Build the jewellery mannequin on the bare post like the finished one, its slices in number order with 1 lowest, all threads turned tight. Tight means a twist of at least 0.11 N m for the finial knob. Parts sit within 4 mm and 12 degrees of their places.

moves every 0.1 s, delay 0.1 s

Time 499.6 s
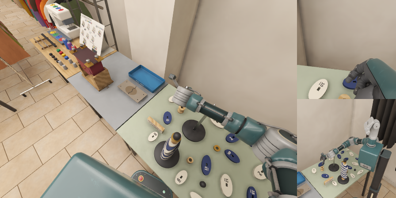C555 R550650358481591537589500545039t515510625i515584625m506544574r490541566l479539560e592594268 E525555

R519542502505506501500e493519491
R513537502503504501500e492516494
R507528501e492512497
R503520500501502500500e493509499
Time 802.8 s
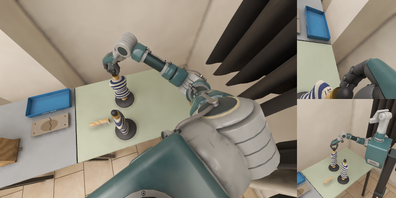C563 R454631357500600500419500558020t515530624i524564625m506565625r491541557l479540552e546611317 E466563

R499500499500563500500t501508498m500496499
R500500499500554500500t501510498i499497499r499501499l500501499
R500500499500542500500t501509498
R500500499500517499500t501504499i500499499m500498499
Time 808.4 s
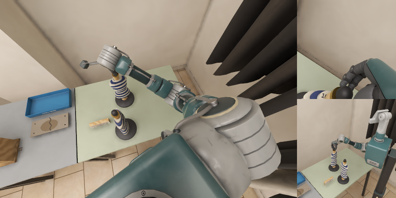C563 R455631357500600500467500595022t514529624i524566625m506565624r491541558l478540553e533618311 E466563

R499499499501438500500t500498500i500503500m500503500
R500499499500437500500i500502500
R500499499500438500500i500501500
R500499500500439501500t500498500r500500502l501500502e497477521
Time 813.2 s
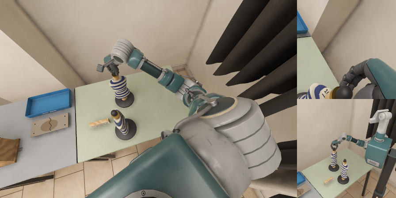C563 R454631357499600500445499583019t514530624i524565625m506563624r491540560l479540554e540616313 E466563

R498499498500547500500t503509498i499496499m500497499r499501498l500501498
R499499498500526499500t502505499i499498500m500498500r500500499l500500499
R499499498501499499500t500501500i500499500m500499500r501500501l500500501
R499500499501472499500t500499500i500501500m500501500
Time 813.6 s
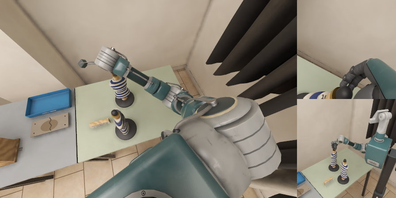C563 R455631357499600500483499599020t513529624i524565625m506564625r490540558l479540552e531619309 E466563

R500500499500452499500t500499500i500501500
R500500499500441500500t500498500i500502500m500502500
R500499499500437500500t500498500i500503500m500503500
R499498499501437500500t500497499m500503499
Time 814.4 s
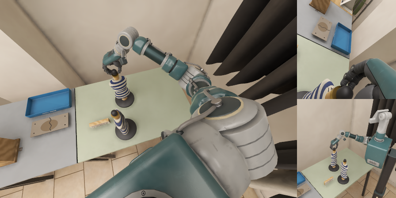C563 R454632357500600501403501476030t514524624i524569625m506569624r490540561l479539555e544602326 E466563

R499498498500452500500m500497501
R500498498500472500500t501505500i500496500m500496500
R501499498500499500500t500504499m500499499
R501500498500525500500t501510498i499495499m500496499r500501498l500500498
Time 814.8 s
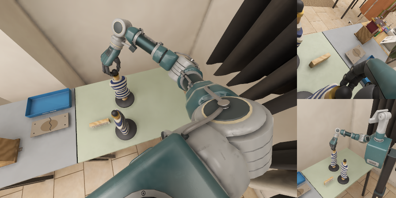C563 R455631357500600500423500436024t515528624i524567626m506566625r490540566l479539560e537597329 E466563

R501500498500547500500t501511497i499495499m500496499r500500497l501500497e531518484
R501499498500558501500
R500499497499561501500i499493498r500500497l501501497
R499500497499561501500t503509498m500496498r500500497e512520479
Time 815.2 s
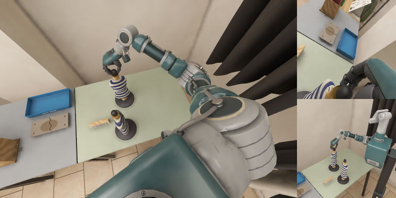C563 R455631357500600500400500496020t514531624i524567626m506565625r490540563l479539557e546603325 E466563

R498500497500561501500l500500498
R498499497500561500500t504511497i499492498m500495498r500500497l500500498
R498499498500562500500l500500498
R498499498500561500500t504510498r500501497l500501498
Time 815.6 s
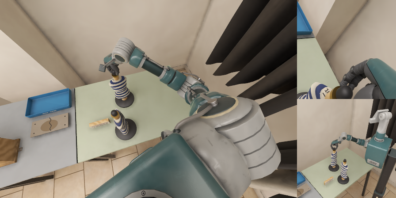C563 R454631357499600499431500572019t514531624i524566625m506564624r490540559l479540554e546611317 E466563

R498499498501551500500
R498499498501534500500t503507498i499496499m500498499
R499499498501506500500t501502499i500499500m500499500r500500501
R499499499501480499500t501500500i500501500m500501500r500499501l500499501
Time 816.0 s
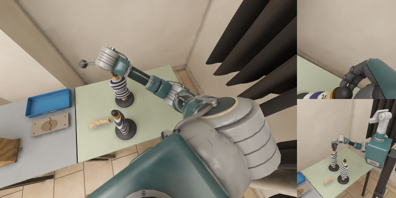C563 R455631357498600500484499599020t513530624i524565625m506564624r490541557l478540552e532618311 E466563

R499499499500457499500t501499500i500502500m500501500
R499499499500444499500t500499500i500502500m500502500
R500499499501438500500t500498500i500503500m500503500
R500499499501437500500t500498500i500502500m500503500
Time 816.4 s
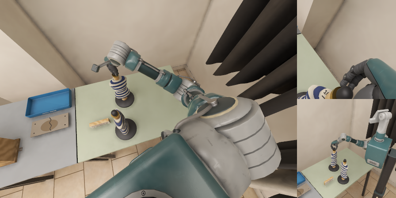C563 R454632357500600500430500571024t514527624i524568625m506566624r490540558l478540553e543614315 E466563

R500499500501438501500t500498500
R500499500500439500500t500498500r500500502l501500502e495478521
R499499500500439500500
R498498499500439500500t501503500i500497500m500499501r500500507l501500506
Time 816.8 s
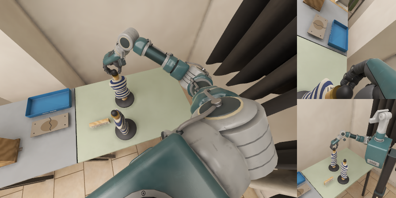C563 R454632357501600501402501482029t514525624i524569625m506568624r490540560l479539555e546602325 E466563

R499498499500448501500t501504500i500495500m500497501
R500498498500462500500m500496501
R501499497501479500500i500499500m500499500l500500501
R501499498501492500500t501509498i499496499m500498499r500501498l500500498
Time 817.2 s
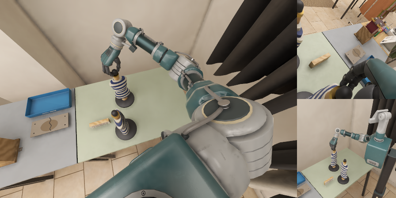C563 R455631357499600501426500433023t515528624i524566626m506566626r490540566l479539560e536596330 E466563

Rm500498498r500500497
Rt500507498l501500497
R499499498500502500500t500507498i499496498m500496498r500500497l501500497
R499499498500513500500r500500497
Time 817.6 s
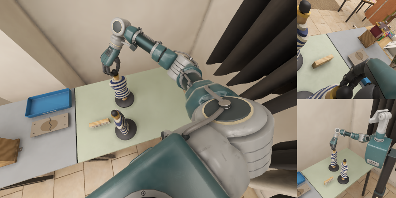C563 R455631357499600501427500432021t515530624i524566626m506566625r490540563l479539557e535596330 E466563

R500499498500526500500t500511497i499494498m500494498r500500497l500500498
R500499498500542500500t501513497i499493499r500500497l500500498
R500499499499553501500t501514496m500493498l500500498
R499499498499558501500t502514496i499493498r500501497l500501498e525523478
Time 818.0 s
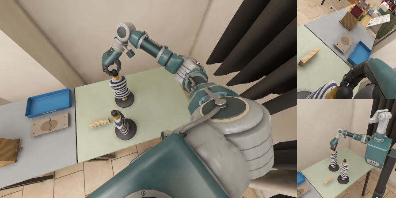C563 R455631357500600501405501468020t514530624i524565625m506565625r491540559l479539554e542599328 E466563

R499500498499560501500i499492498l500501498e511529473
R499500498499561501500
R499500498500563500500t502512497i499494499m500494498r499501499l500501499e485527476
R498500498500564500500t502511497l500501499
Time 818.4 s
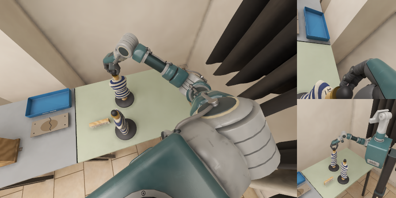C563 R454631357499600500419499559020t514530624i524565625m506565625r490541557l479541552e546612316 E466563

R498500498500563500500t501510497i499495498m500495498r499502499
R499500498500554500500t502509498i499496499m500496499
R499500498500541500500t502508498i499497499m500497499
R499500499500514499500t501503500i500499500m500499500r500499500
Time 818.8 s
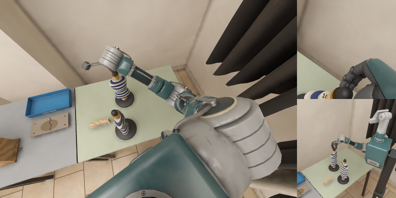C563 R454631357498600501476499597020t514529624i524565625m506565625r490542556l478541551e535618310 E466563

R500500499500487499500t501500500i500501500m500500499
R500500499500463498500t501499500m500501500
R501501499500447498500t500499499i500502500m500502500
R500500499500438498500t499499499i500503500m500503500
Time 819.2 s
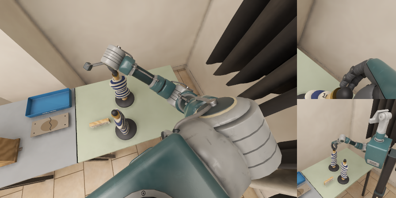C563 R454631357499600501454499589024t515527624i524565625m506566625r490541556l478541551e536618311 E466563

R500499500500436499500t499498500i500503500m500503500
R500499499500436500500i500502500
R500499499500438500500i500502500r500500501l500500501
R499499499500438500500t501499500r500499502l500499503
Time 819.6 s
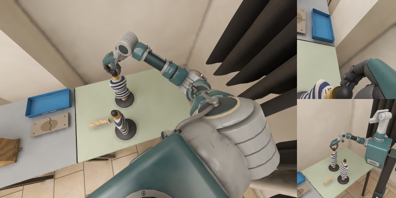C563 R454631357501600501402500521029t514525624i524569625m506569625r490541556l478541551e548608319 E466563

R499499499500437500500t501501500i500499500r500499510l501498508
R499498498500444501500t501504500i500495500m500496500
R499498498500457501500
R500498498500483500500
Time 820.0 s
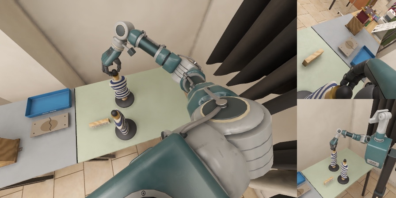C563 R454631357499600501417500444025t515527624i524567625m506567625r490540565l479539559e540599328 E466563

R501499498499510500500t500503500m501500500
R502500498499535500500t501510498i499495499m500497499r500500498l500500498
R501500498499552500500t502517495i499492498m500494498r500500497e532519482
R500499498500560500500t503515495l501500497
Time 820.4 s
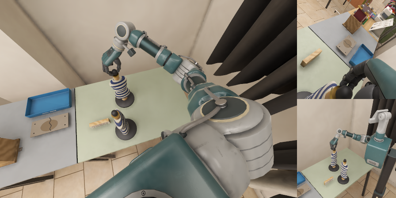C563 R455631357500600500407500463020t514530624i524566626m506565625r490540565l479539558e541600328 E466563

R499499497500562501500t503513496i499490497m500494498r500500497
R498499497500561501500t503510497i499492498r500500497l501501498e508521479
R498499497500560501500t503509498m500496499l500500498
R498499497500561501500t503508498i498493498r500500497l500500498
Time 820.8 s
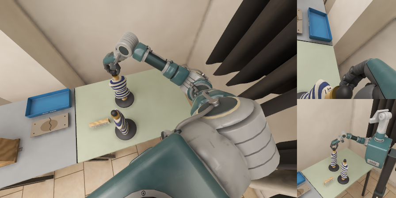C563 R454632357500600500411500545019t514530624i525565625m506564624r490540561l479540555e549607320 E466563

R498499497500563501500i498494498m500498499l500500498
R498499498500558500500t504507499i499495499r500501497l500501498
R498499498500546500500i499496499m500499500l500501498
Rt502504499i500498499r500500499l500500499
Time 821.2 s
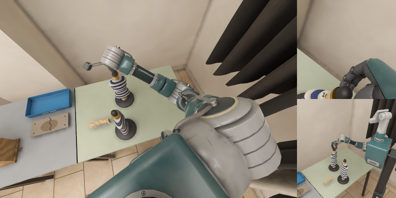C563 R454632357498600500478500598020t514529624i524565625m506564624r490541558l479541553e533618311 E466563

R499499498501496499500t500501500i500501500m500500501r500499501l500499501
R499500499501470499500t500499500m500501500
R499500499500450499500t500499500i500502500m500502500
R500499499500440499500t500498499i500502500m500502499r500500501
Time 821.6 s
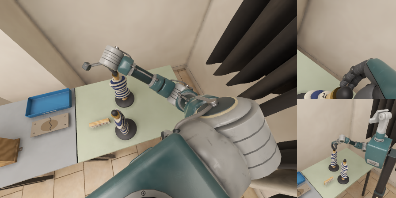C563 R454632357499600501459499591023t514528624i524566625m506565625r490540559l478540553e536617312 E466563

R500499499501437500500t500498500i500503500m500502500
R500498500501437501500t500497500m500502500
R500498500500438501500r500500502l501500502
R499498500500439500500t501498500i500501500m500502500e488478522
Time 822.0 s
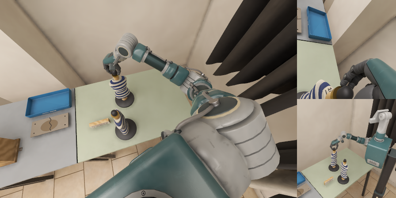C563 R454632357500600500401500516029t513525624i524569625m506568625r490540560l478540554e549605322 E466563

R499499500500438500500r500500502l500500502
R498499498500442500500t501505500i500495500m500496500r500501505l500499505
R499498499500453501500t501505500i500498500m500498500l500499504
R500498498500474500500t501501500m500499500
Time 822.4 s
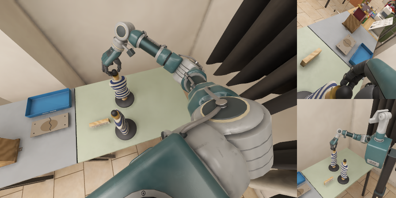C563 R454631357500600500415500448026t514526624i524567625m506567625r490540564l479539558e541599328 E466563

R501499498500502500500t500501500i500499500m500500501
R501499498500528500500t500507498i499495499m500497499r500500499l500501499
R501500498500547500500t501512497i499493498m500495498r500500497l501500497
R501500498500556500500t501508498i499495498
